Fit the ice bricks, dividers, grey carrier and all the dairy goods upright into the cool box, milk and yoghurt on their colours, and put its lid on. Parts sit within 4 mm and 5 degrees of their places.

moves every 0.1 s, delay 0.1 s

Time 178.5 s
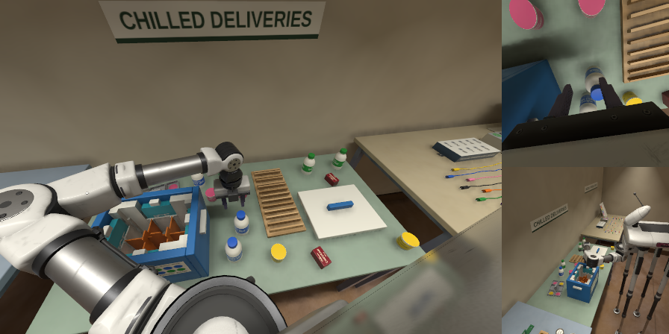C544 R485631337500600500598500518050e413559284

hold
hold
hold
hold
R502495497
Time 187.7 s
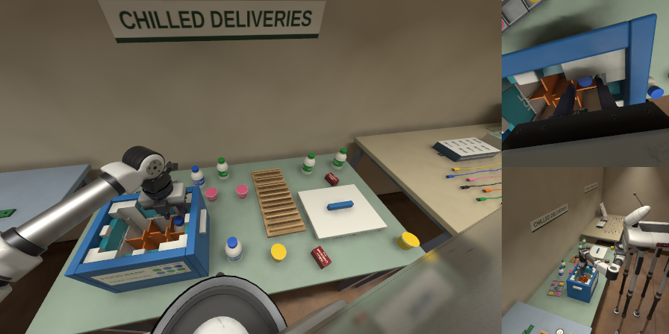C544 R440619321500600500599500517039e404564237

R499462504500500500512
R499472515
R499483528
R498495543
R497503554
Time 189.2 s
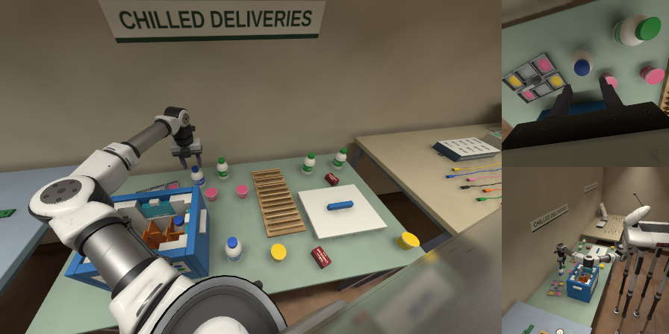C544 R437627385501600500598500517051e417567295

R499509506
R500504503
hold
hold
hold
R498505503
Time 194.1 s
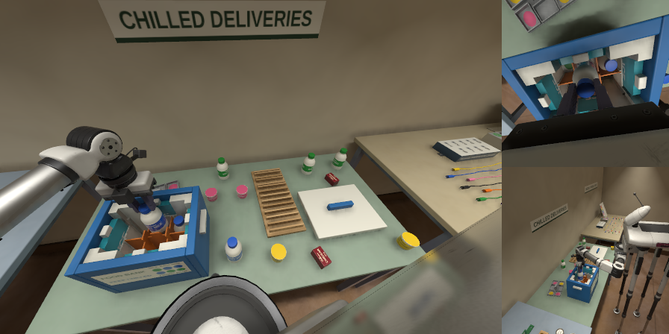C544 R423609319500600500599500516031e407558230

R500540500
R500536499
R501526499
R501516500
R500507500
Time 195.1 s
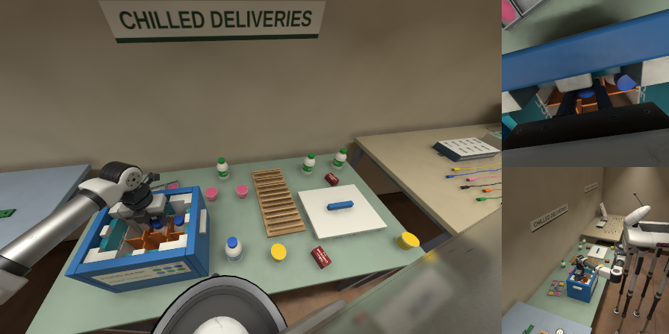C544 R423631319500600500599500517036e405568230

hold
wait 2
R500491500
R500480500
R499465500
R499456500
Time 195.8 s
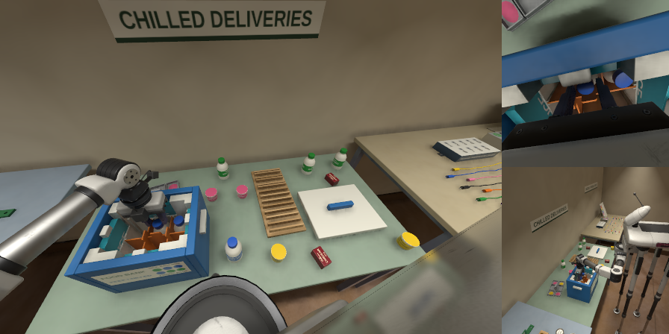C544 R423627319500600500599500517039e405566230

R500454500
R501460502500500500512
R505471511
R511481523
R518491537
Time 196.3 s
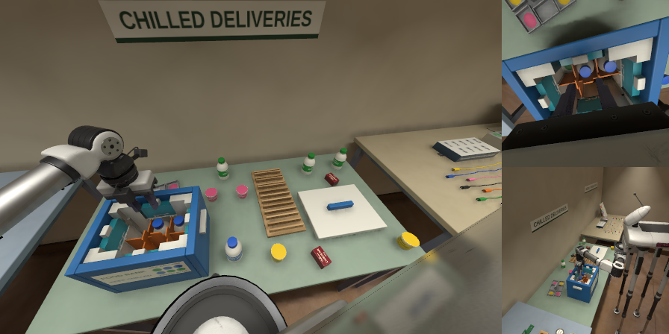C544 R423606321500600500599500516046e407555232

R524498548
R527504554
R528508555e504504561
R528513554e508506560
R527517554e512507558
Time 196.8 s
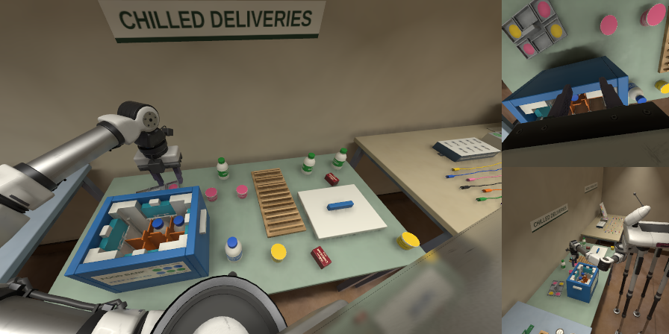C544 R436605345500600500599500516051e407553259

R526520553501499501500e516509557
R526522553
R526523552
R526523552
R526524552
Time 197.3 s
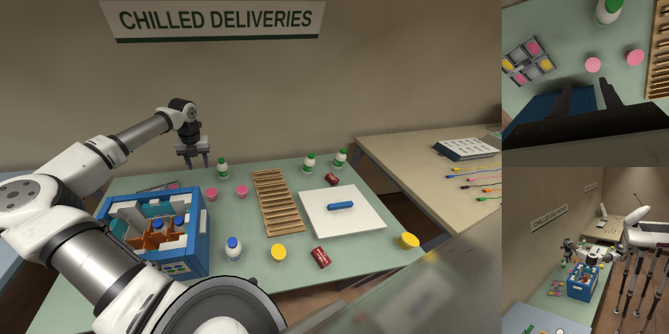C544 R450615373500600500599500517051e416558289

R526524552
R523523547
R519522540
R512518526
R506513514
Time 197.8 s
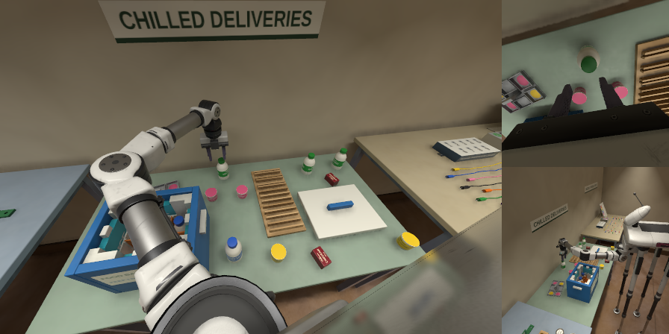C544 R463627399500600500598500517051e433566313

R501508506
R501504503500500500500
hold
hold
hold
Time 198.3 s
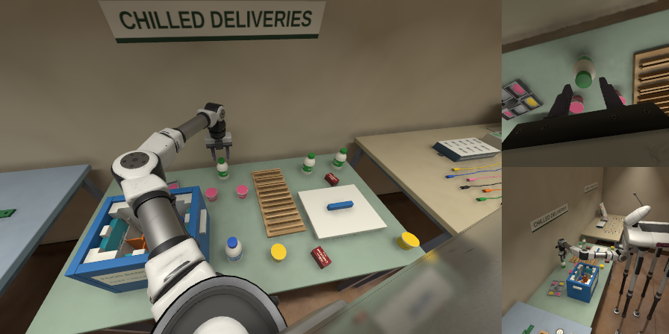C544 R465630403500600500598500517051e437568317

hold
R499504502
R498508504
R498510504
R499509502500500500471
R500506500
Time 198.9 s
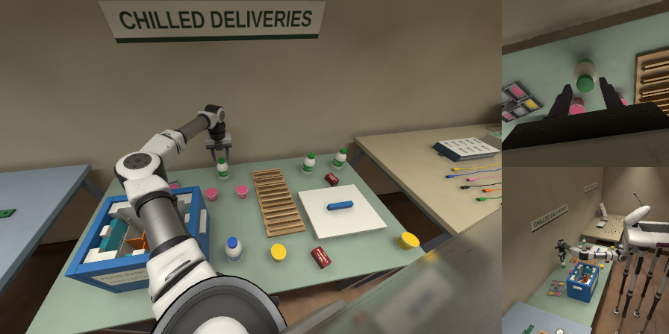C544 R464633404500600500598500517051e437570317

R500503500
hold
hold
hold
hold
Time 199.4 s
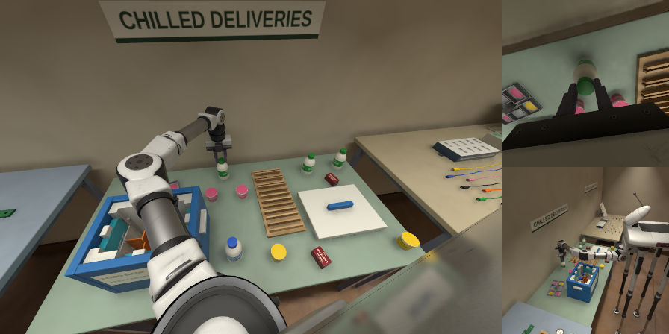C544 R464635404500600500598500517031e437571318

hold
R500490498
R499479495
R496465485
R494456473
R491451463
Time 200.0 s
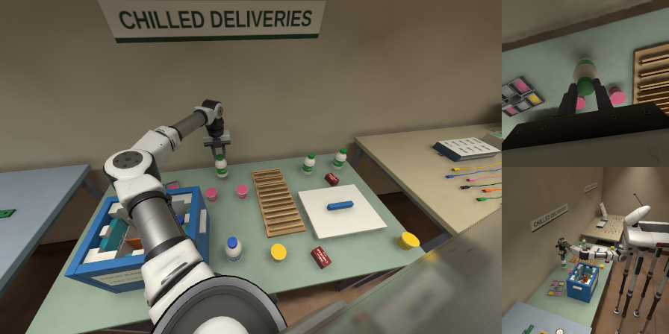C544 R463625400500600500599500517031e435566315

R491451458
R490451456
R490451455
R490451454
R490451454
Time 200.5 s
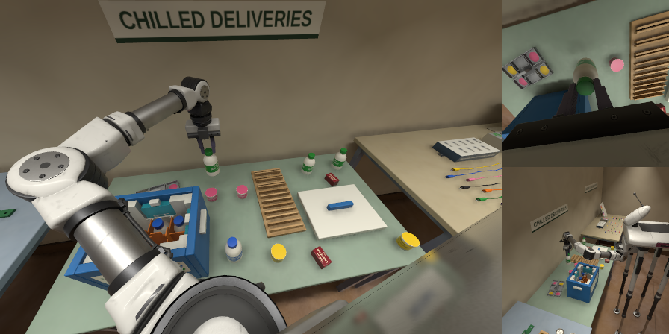C544 R458599377500600500599500517031e422551297

R489453453
R489456451e487483457
R488465446
R486475441
R485486437
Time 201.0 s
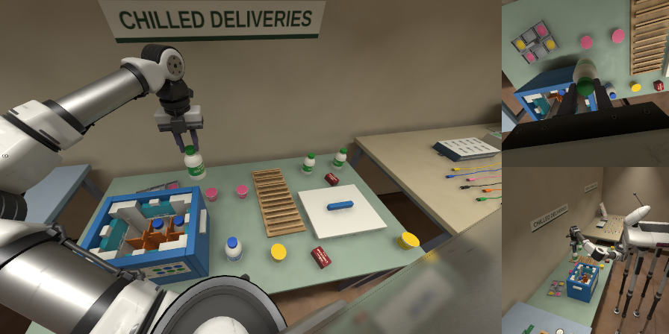C544 R452578351499600500599501517031e415541274

R486493435
R486496434500501499500
R486497435
R487501441
R489507450e506506443
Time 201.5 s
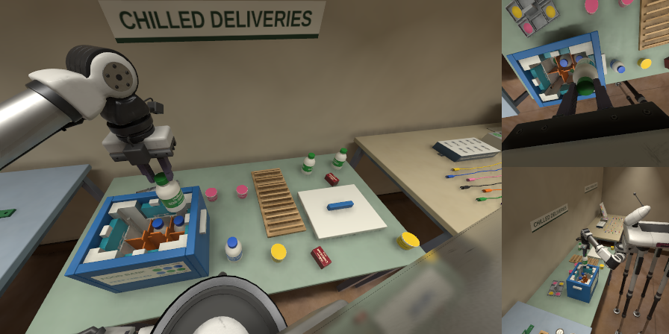C544 R445575317500600501599500516031e410543241

R493517467e507504458
R497526483e502509476
R499537494
R499542498
R500534500
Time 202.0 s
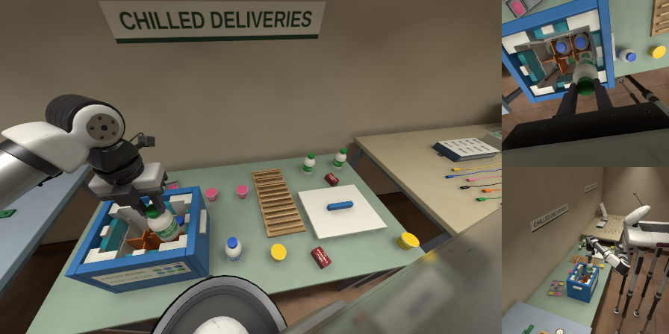C544 R443589305500600500599500516031e411549222

R501521500
R501511500
R500505500
hold
hold
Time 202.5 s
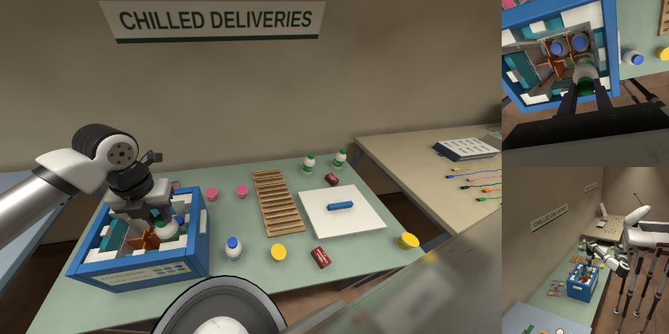C544 R442598305500600500599500516031e410554221

hold
R500506500
R499515500
R499527499
R500535499499500501500
R501539500
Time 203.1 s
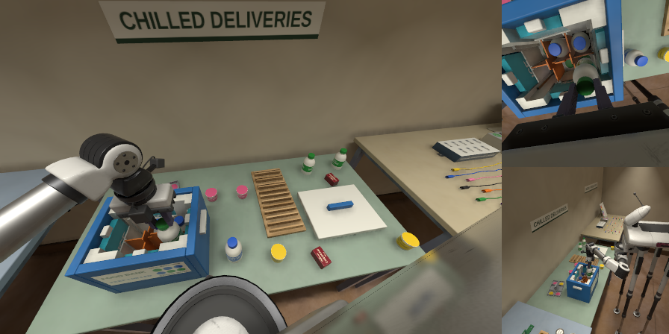C544 R442604305500600500599500516031e409557221

R501540500
R500539500
R500536500
R500526500
R500515499
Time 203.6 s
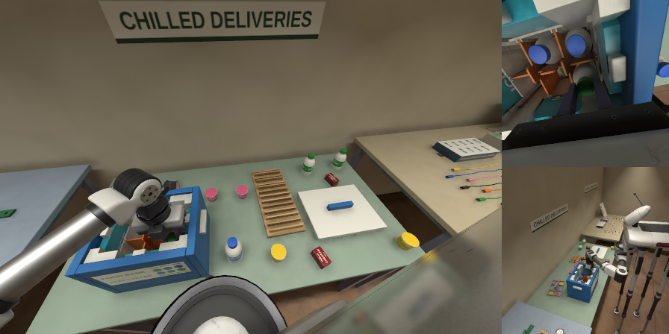C544 R442626305499600499599501517031e407566222

R500506500
R500503500500500500510
R500501500500500500508
R500500500
hold
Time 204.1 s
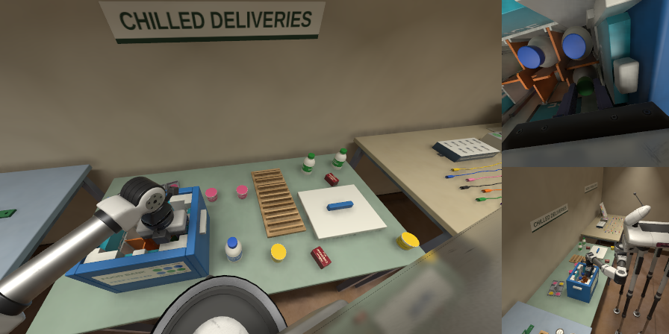C544 R442630305499600499599501517031e407568222

hold
hold
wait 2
R500491500
R500481500
R500468500e502488499
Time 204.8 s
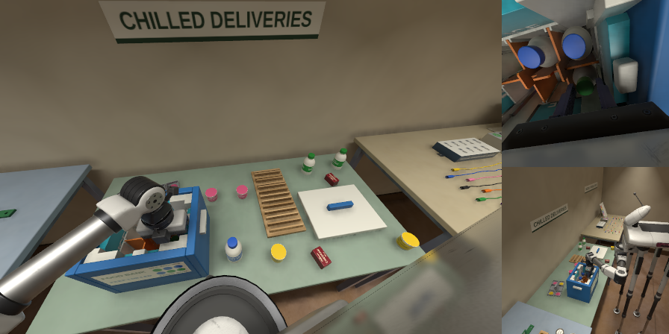C544 R442629305499600499599501517039e407568222

R500459500
R500457500
R498461499
R490471495500497499500
R481481491500491499500
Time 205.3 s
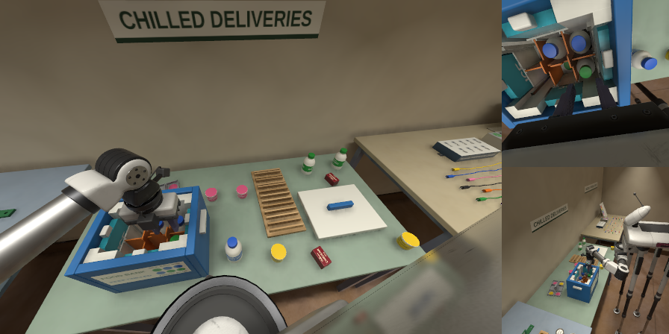C544 R442609304499600500599501516039e409559221

R472490487500481500500
R467496484500473500500
R465500483500470500500
R466502484500472500500
R474502488500481500500
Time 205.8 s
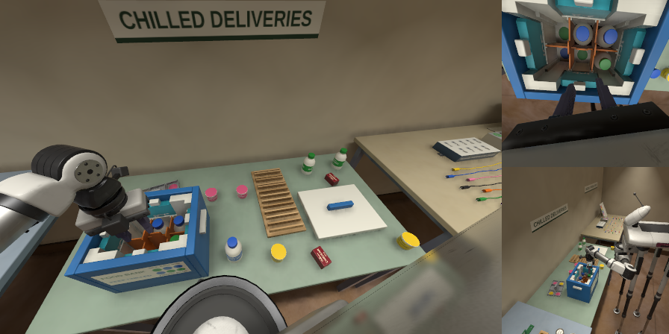C544 R428603298500600500586500550039e414556209

R483501492500491500500
R492501496
R497500498
hold
hold
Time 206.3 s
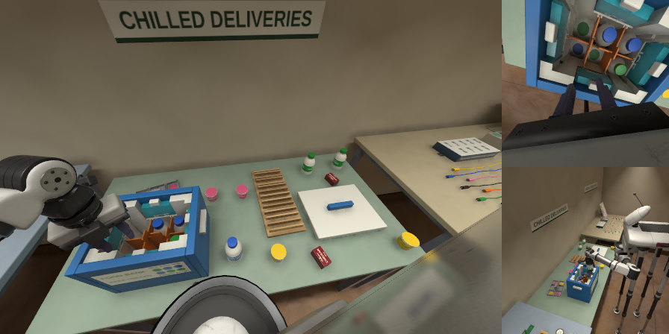C544 R419604294501600500576500565039e417557204

hold
B499497500
B499492500
B498485500
R501500501 B498479500
B497474500
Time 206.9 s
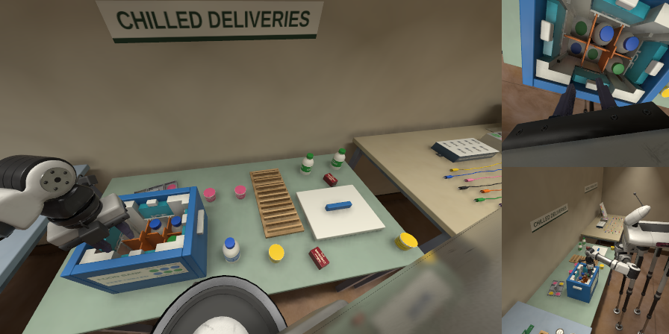C544 R419604294500600500576500565039e417557204

B497470500
R500500500 B496466500
B496462500
B496459499
B496458499
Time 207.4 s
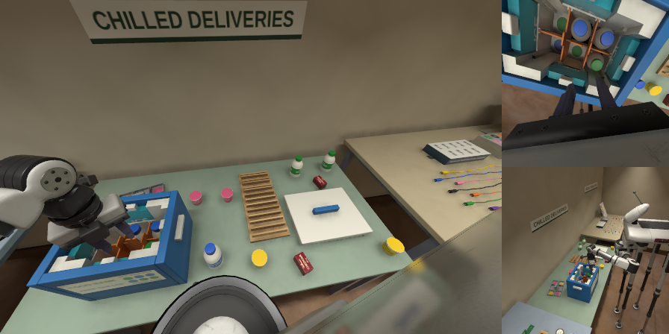C544 R419604294500600500576500565039e417557204

B495458500
B495458500
B495458500
B496460500
B496463500
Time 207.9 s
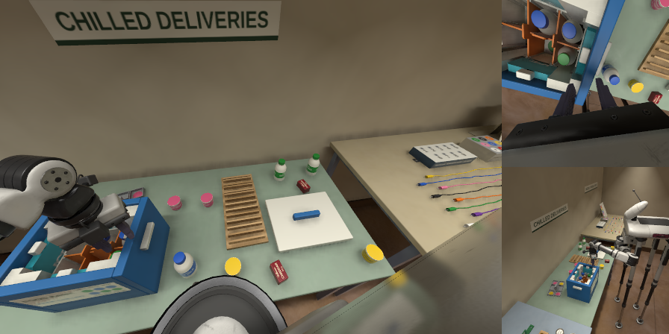C544 R419604294500600500576500565039e416557204

B497466500
B497470500
B497476500
B498481499
B499487499
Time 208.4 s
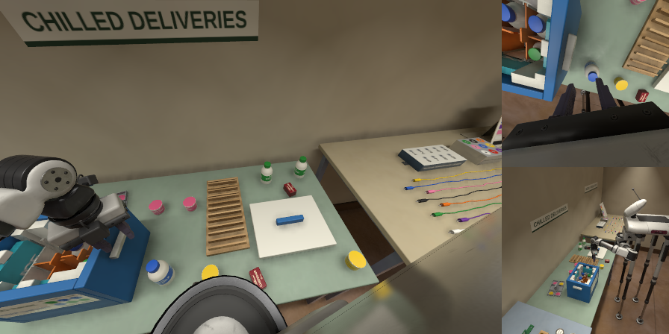C544 R419604294500600500576500565039e416557204

B499492500
hold
hold
hold
hold
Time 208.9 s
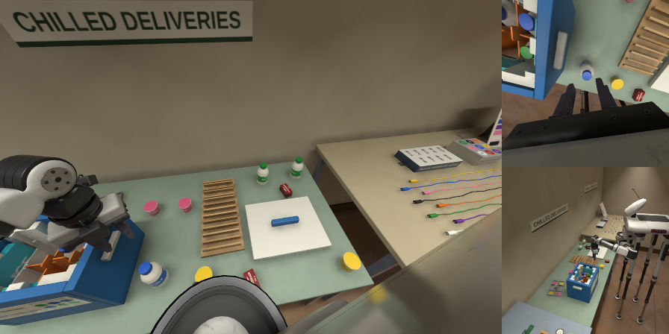C544 R419604294500600500576500565039e416557204

hold
hold
R502508497500500500512
R505518494
R508530489
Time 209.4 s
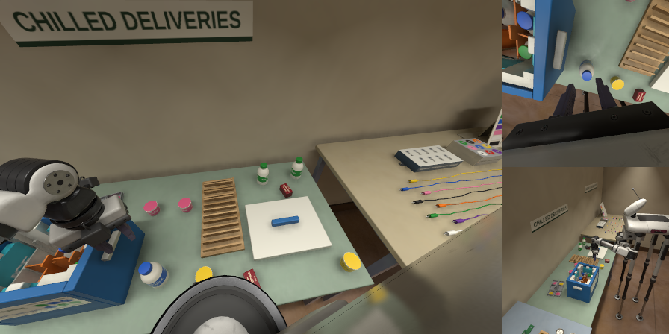C544 R420606293500600500576500565039e417557203

R510540486
R511544485
R509542487
R506531492
R503519496
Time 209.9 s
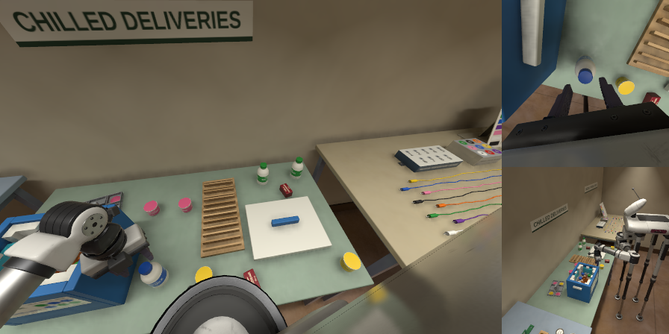C544 R424627286500600500576500565051e419567196

R501509499
R501504500
R500501500
hold
hold
hold
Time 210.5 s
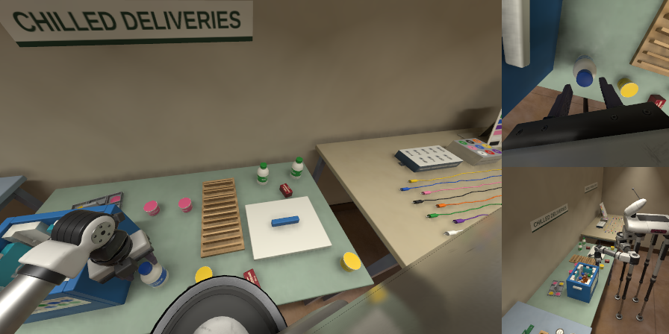C544 R425630286500600500576500565051e419569195

R498504503
R497509505
R497511504
R499509502500500500471
R499506500
R500503500
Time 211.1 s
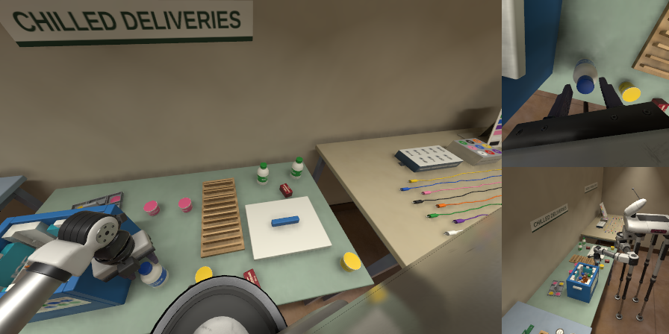C544 R424634287500600500576500565051e418571197

hold
hold
hold
hold
hold
R500491500
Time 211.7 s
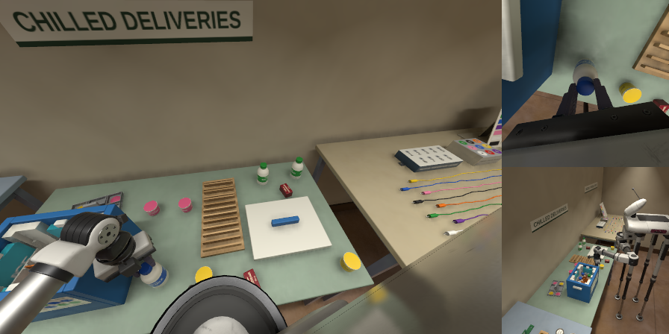C544 R424635287500600500576500565031e418571197

R499479500
R497464500
R495452499e504479498
R493443499e504478500
R492439499
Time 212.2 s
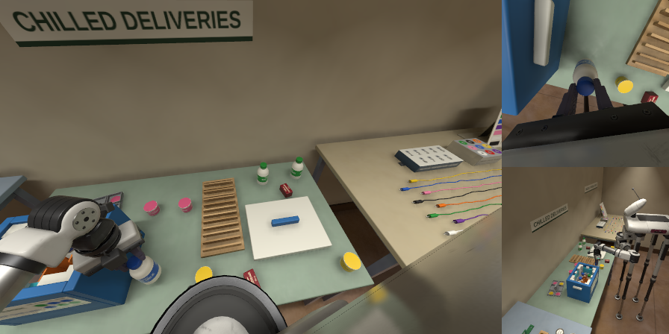C544 R423618287500600500576500565031e419565197

R491437500
R490438500500501500500
R489442499
R487449499500501500500
R481462498500502501500
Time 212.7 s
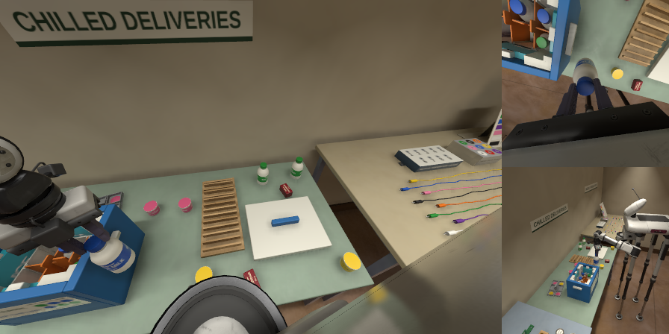C544 R417586287500600500577500564031e422551198

R473475497500504501500
R460486496500509500500e502490504
R447493495500513500500e499493506
R440496494500515500500e495497510
R438498494500516500500e494496513
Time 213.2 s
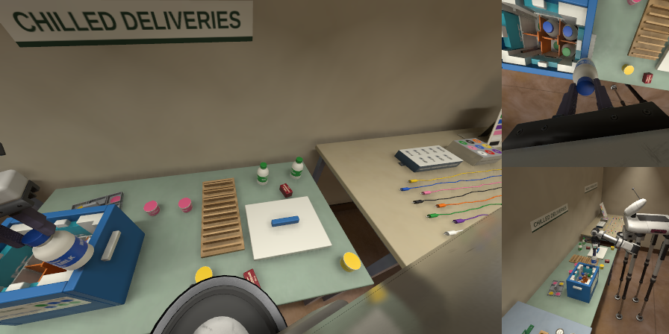C544 R397576285500600500586500552031e422545201

R437499494500517500500e491499517
R437498494500517501500e487504522
R436499494500516500500e485506526
R438501495500514500500
R446505495500510501500
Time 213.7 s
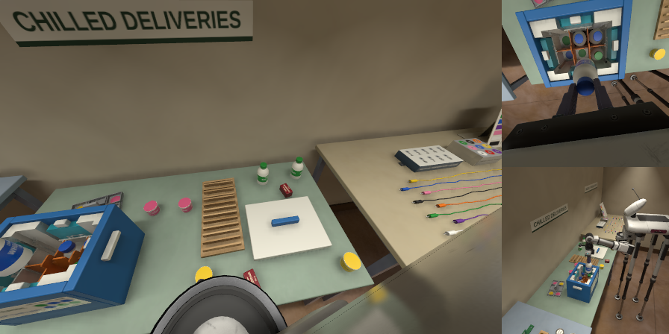C544 R364575281501600500597499524031e416546212

R457511496500506501500
R473520498
R487529499
R495538500
R499541500
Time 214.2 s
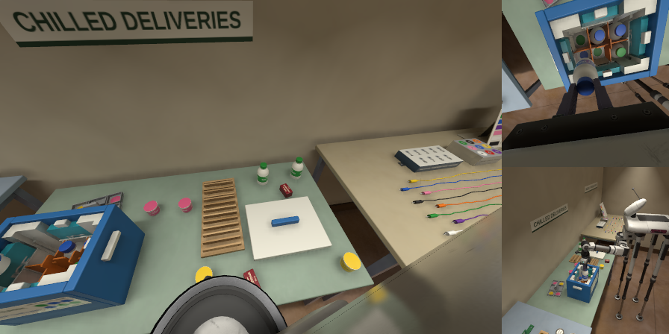C544 R348585280500600500599500517031e411551220

R500534500
R501521500
R501509500
R500503500
R500501500
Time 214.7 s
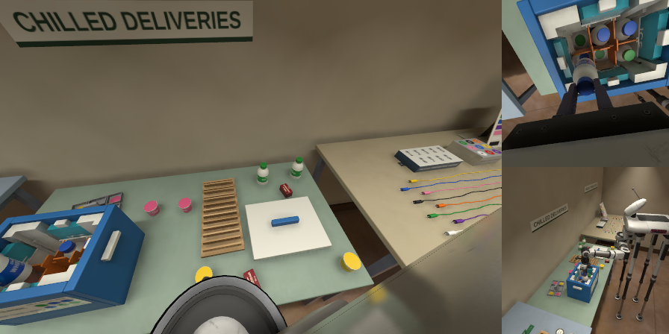C544 R348597280500600500599500517031e410558217

hold
hold
hold
R499509501
R498522502500500501500
R498537502
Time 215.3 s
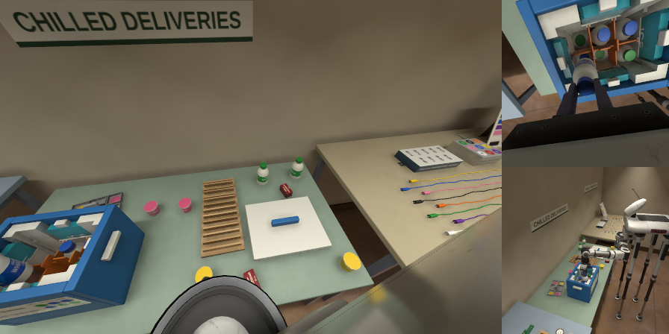C544 R348599280500600500599500517031e410559217

R499546501
R500551500
R501549500
R501537500
R500523500
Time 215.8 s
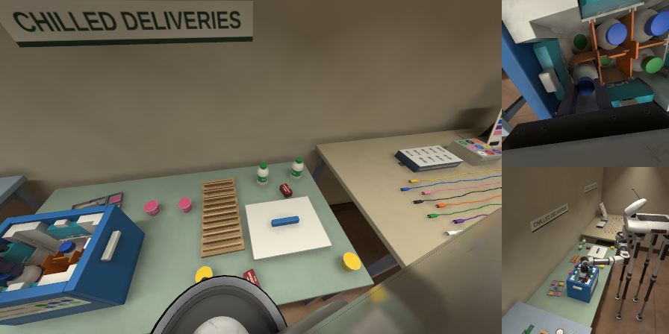C544 R347623281499600500599500517031e409571214

R500511500
R500505500500501501510
R500502499500501500508
R500501499500500500500
hold
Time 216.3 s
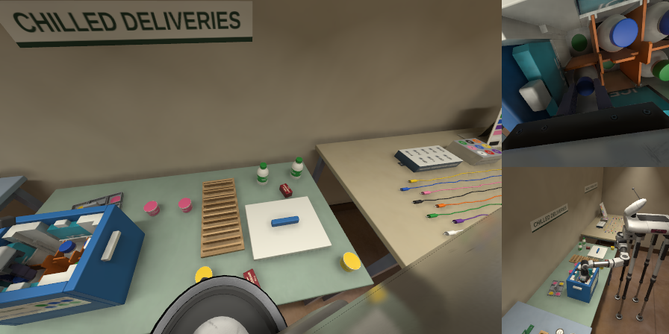C544 R347629281499600501599501516031e409574214

hold
hold
hold
hold
R500490500
R500478500
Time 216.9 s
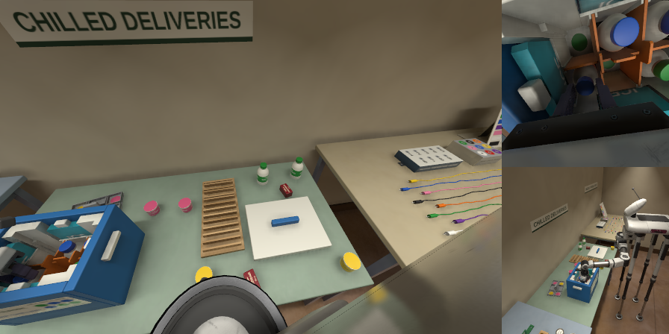C544 R347629281499600500599501517039e409574214

R500463500
R500454501500500500512
R501454501
R504462503
R515474510
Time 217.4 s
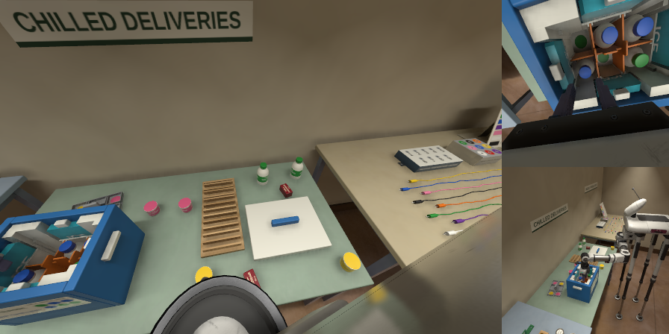C544 R348609281499600500599501517039e410564215

R528484520
R541492528
R550497533e500501500
R554501536e498501505
R555503537
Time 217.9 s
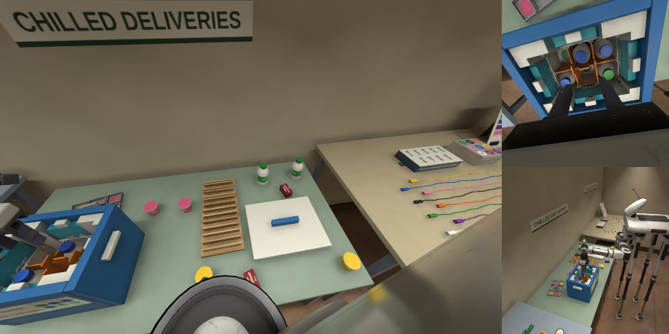C544 R367603294499600500599501517051e410560215

R555502537
R554502537
R554502537
R554503537
R555504536
